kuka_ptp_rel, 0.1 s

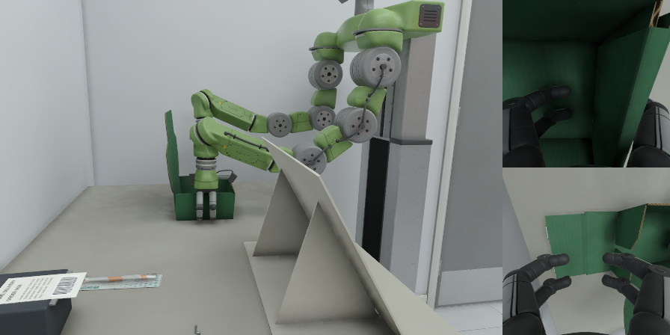R joints 4 3 66 44 134 149 32, 554 -173 90, 1 24 -97, 3 97 24, 43, tips 18 -30 131, 18 29 131, -18 30 131, -18 -30 130. L joints -5 16 24 71 123 143 37, 562 161 0, 2 3 -100, 3 100 3, 41, tips 19 30 131, 18 -28 129, -18 -28 130, -18 30 131. Torso joints 635. Base. Camera 605 1213 364, -16 -97 -20, -99 16 1

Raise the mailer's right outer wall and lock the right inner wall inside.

R: PTP_REL {A1 1.69, A2 0.28, A3 -1.98, A4 0.65, A5 1.84, A6 -1.68, A7 -0.25}
L: GRIP(51.8)
L: SET_thumb({thumb_x -1.2, thumb_y -0.6, thumb_z -0.7})
